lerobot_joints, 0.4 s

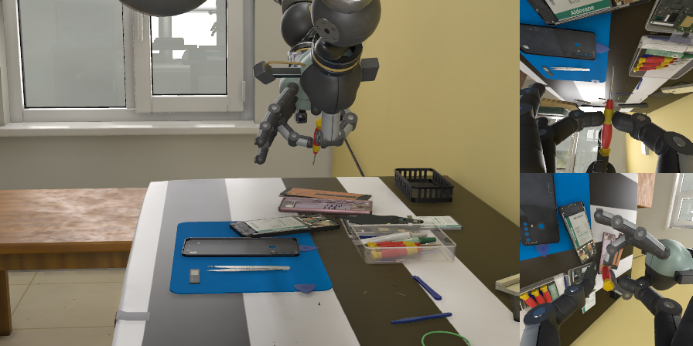R joints 49 49 -64 113 -54 5 45, 449 -27 888, -1 76 -64, -9 64 76, 29, tips 0 -24 145, 23 103 129, 0 23 146, -23 103 129. L joints 78 47 -108 112 -28 6 -32, 450 19 843, 0 -71 -70, 100 0 0, 6, tips 0 15 129, 23 -79 145, 0 -9 131, -23 -80 144. Torso joints 726. Base. Camera 307 -1061 1051, 6 97 -22, 100 -6 0
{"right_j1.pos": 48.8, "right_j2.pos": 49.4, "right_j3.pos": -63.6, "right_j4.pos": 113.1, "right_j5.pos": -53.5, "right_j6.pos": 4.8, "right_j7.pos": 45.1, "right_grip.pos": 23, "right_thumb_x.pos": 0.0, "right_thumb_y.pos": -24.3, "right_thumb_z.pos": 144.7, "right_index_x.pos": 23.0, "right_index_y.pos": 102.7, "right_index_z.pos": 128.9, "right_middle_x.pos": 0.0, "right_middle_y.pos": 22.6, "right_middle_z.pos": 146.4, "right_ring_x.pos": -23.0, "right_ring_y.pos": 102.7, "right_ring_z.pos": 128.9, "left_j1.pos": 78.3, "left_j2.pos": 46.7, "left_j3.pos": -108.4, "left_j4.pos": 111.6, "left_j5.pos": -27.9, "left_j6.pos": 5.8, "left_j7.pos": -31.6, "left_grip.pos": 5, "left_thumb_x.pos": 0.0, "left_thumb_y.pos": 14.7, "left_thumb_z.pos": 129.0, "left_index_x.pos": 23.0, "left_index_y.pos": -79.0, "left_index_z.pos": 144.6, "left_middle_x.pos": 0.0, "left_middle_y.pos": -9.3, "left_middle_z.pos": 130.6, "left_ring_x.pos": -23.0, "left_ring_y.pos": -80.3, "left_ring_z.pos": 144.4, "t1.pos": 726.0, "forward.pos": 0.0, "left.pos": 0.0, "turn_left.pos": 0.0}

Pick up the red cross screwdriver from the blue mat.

{"right_j1.pos": 48.7, "right_j2.pos": 48.9, "right_j3.pos": -63.8, "right_j4.pos": 112.8, "right_j5.pos": -53.4, "right_j6.pos": 4.3, "right_j7.pos": 44.9, "right_grip.pos": 23, "right_thumb_x.pos": 0.0, "right_thumb_y.pos": -24.3, "right_thumb_z.pos": 144.8, "right_index_x.pos": 23.0, "right_index_y.pos": 102.8, "right_index_z.pos": 128.8, "right_middle_x.pos": 0.0, "right_middle_y.pos": 22.9, "right_middle_z.pos": 146.4, "right_ring_x.pos": -23.0, "right_ring_y.pos": 102.8, "right_ring_z.pos": 128.8, "left_j1.pos": 78.3, "left_j2.pos": 46.7, "left_j3.pos": -108.4, "left_j4.pos": 111.6, "left_j5.pos": -27.9, "left_j6.pos": 5.8, "left_j7.pos": -31.6, "left_grip.pos": 0, "left_thumb_x.pos": 0.0, "left_thumb_y.pos": 9.0, "left_thumb_z.pos": 125.6, "left_index_x.pos": 23.0, "left_index_y.pos": -78.6, "left_index_z.pos": 144.8, "left_middle_x.pos": 0.0, "left_middle_y.pos": 0.4, "left_middle_z.pos": 125.2, "left_ring_x.pos": -23.0, "left_ring_y.pos": -79.9, "left_ring_z.pos": 144.6, "t1.pos": 726.0, "forward.pos": 0.0, "left.pos": 0.0, "turn_left.pos": 0.0}
